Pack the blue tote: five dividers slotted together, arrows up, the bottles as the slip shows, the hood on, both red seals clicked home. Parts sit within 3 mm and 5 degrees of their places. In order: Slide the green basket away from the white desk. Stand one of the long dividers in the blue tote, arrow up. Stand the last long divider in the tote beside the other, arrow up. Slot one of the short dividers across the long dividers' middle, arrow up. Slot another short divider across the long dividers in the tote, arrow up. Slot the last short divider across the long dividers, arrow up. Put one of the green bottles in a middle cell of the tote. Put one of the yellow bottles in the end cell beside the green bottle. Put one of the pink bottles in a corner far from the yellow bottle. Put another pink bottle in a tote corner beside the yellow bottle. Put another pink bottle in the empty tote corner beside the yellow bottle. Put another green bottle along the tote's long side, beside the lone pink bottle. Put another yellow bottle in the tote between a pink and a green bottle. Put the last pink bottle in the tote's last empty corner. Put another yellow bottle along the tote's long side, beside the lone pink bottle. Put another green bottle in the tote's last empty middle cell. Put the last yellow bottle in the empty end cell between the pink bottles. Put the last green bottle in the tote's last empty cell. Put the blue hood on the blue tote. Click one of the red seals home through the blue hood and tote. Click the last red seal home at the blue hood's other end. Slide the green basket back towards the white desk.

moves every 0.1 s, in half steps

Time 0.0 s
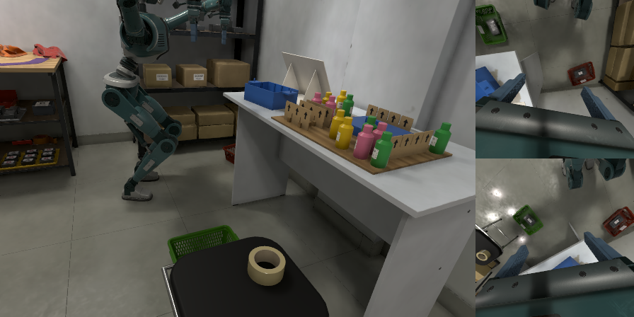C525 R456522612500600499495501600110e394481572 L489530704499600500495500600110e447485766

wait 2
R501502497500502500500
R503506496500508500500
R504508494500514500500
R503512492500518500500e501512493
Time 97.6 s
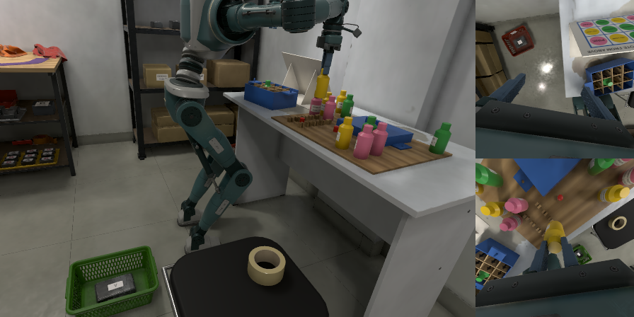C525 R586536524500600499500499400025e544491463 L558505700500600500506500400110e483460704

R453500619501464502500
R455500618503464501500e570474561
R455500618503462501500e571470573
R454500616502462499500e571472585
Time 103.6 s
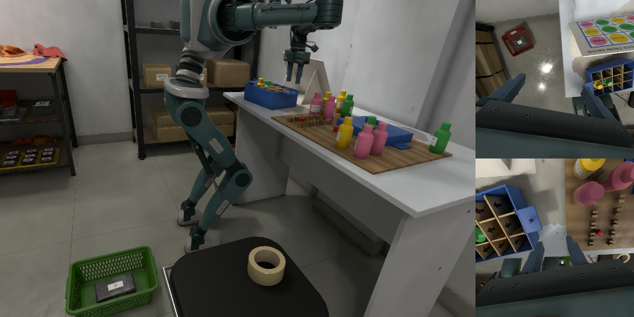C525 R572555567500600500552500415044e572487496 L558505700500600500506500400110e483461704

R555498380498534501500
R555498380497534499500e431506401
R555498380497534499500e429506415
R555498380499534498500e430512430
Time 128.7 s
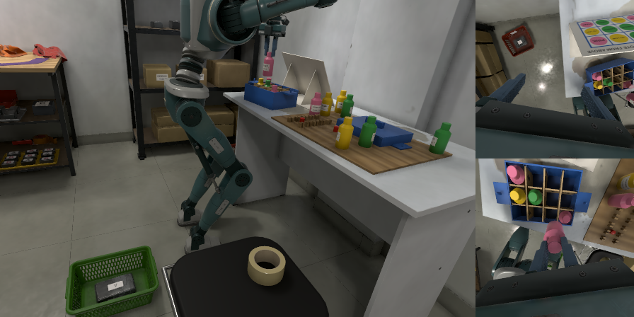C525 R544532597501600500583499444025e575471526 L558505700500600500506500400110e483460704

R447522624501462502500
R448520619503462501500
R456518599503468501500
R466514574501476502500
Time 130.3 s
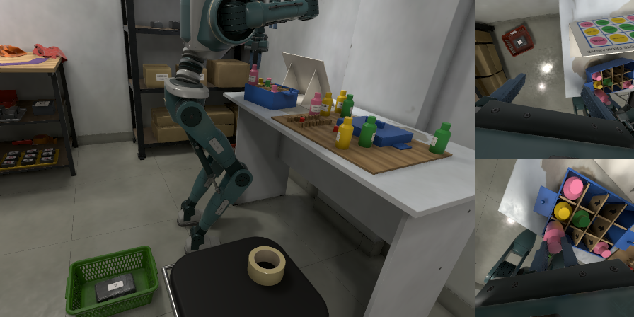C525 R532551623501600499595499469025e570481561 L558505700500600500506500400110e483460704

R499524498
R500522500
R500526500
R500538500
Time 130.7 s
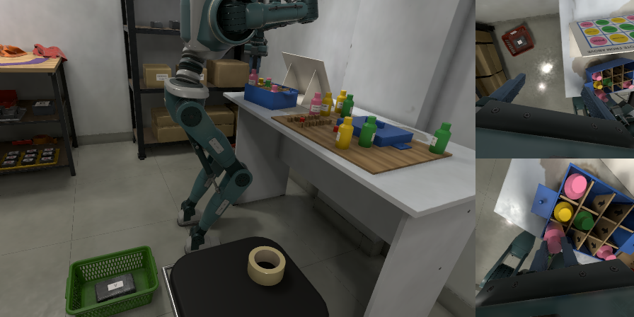C525 R532556623501600499595499469025e571484562 L558505700500600500506500400110e483460704

R498550501
R498554501
R500552500500500500515
R500532500
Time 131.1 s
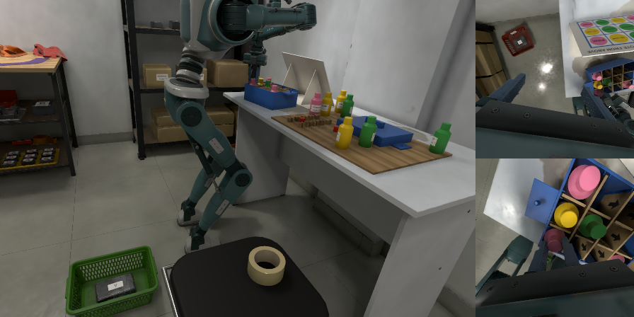C525 R532567623501600499595499469032e571490563 L558505700500600500506500400110e483460704

hold
R500500500
hold
hold
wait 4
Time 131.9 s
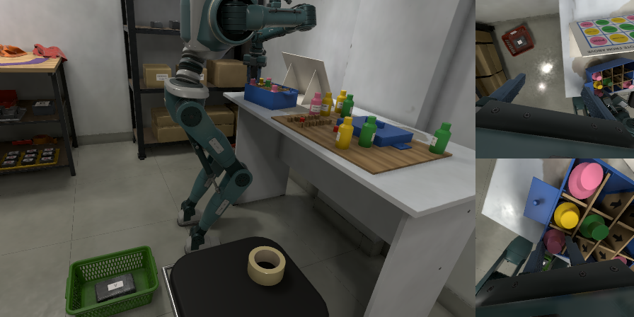C525 R532568623501600499595499469040e570491564 L558505700500600500506500400110e483460704

R503464496500502500500
R507432487500504500500e506452477
R527436452500514500500e519450441
R549460416500526500504e529466404
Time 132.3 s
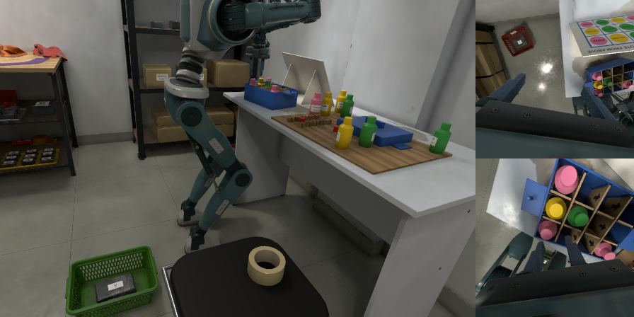C525 R536557616501600500593499462040e572484558 L558505700501600500506500400110e483460704

R563482396500534500500
R567494389500536500500
R568500387498538501500
R569500388497538499500
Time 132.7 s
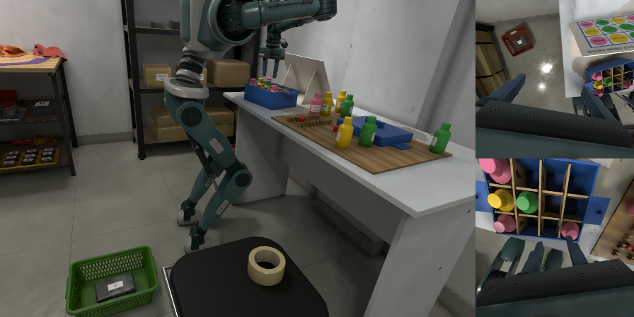C525 R550555593500600500579500439044e578481531 L558505700500600500506500400110e483460704

R569500388497536499500
R568500387498536501500e473500361
R568500387498536501500e461500367
R568498387499538498500
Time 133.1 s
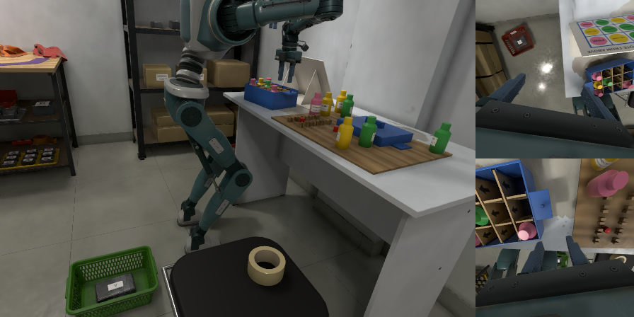C525 R564555570500600500561500421044e573481502 L558505700500600500506500400110e483460704

R568500387499538498500
R569500388497536499500
R569500388498536501500
R569498388498536501500
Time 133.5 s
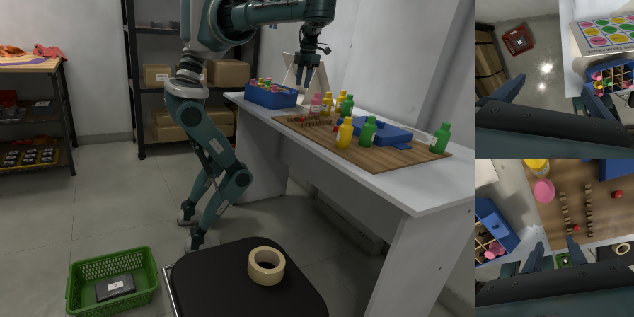C525 R578555547500600500538500407044e560485478 L558505700500600500506500400110e483460704

R568498387499536498500e435518435
R568498387499536498500e442516449
R569498388499536498500e450516460
R569498388498536501500e460512471
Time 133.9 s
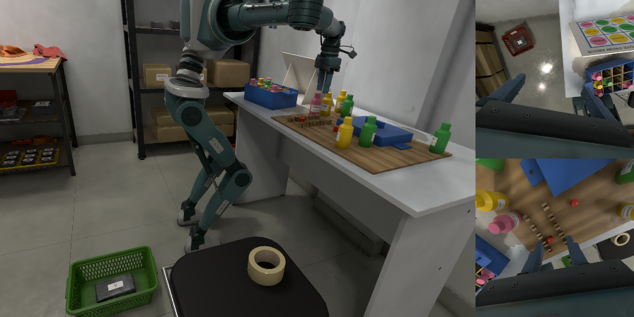C525 R592554523500600500512500401044e547489466 L558505700500600500506500400110e483460704

R569498388498536501500
R569498388499538498500
R569498388499538498500
R569498388499536498500
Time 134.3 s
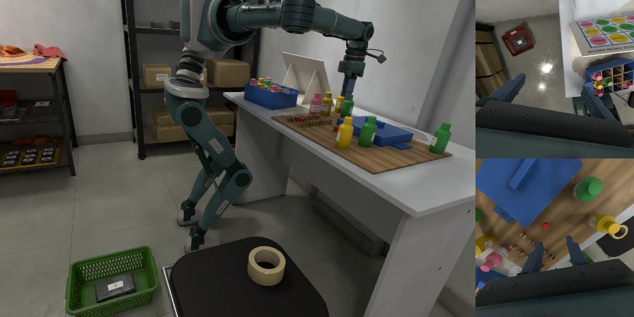C525 R606554500500600501485501401044e542491462 L558505700500600500506500400110e483460704

R568498391499536498500
R565500395497534499500
R555500414498528501500
R543498435499520498500
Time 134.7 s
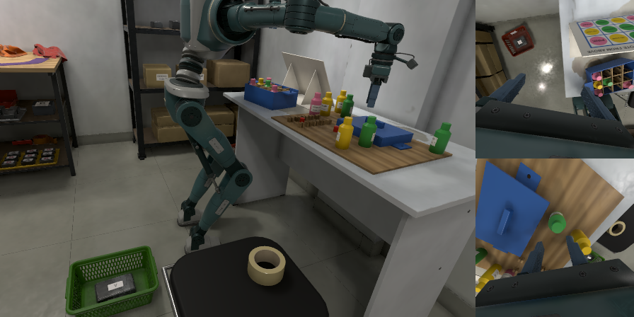C525 R618554480499600501463500407044e545491464 L558505700500600500506500400110e483460704

R525498465499512498500e512492510
hold
hold
hold
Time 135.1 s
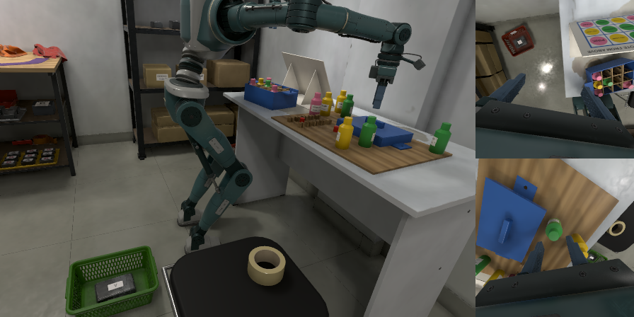C525 R620554477500600500460500408044e546490465 L558505700500600500506500400110e483460704

hold
hold
R500528504500500500497
R500556504500500500497
R499566503
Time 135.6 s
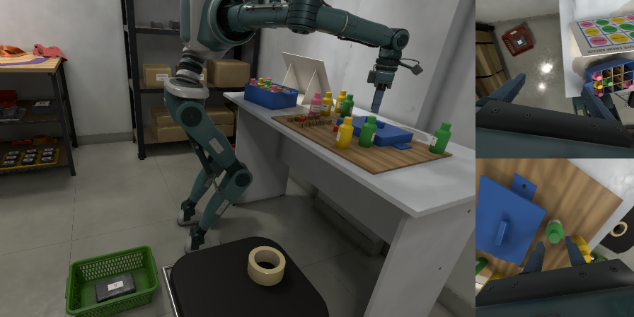C525 R620559477500600500460500408041e547492465 L558505700500600500506500400110e483460704

R501554502500500500476
R501534502
R500514500
hold
